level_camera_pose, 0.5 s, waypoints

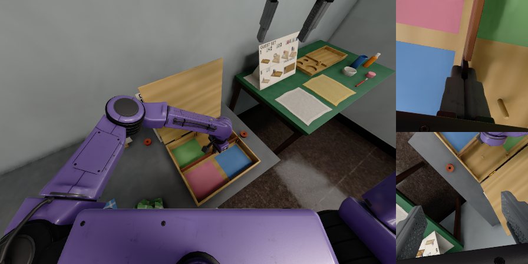R 210 145 379, 0 100 0, -100 0 0, 94. L 95 642 298, 0 100 0, -52 0 85, 5. Base. Head 0 57. Camera 710, 0 84 54, 100 0 0
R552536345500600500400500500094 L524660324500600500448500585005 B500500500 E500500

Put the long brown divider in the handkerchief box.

L524664324500600500447500585000
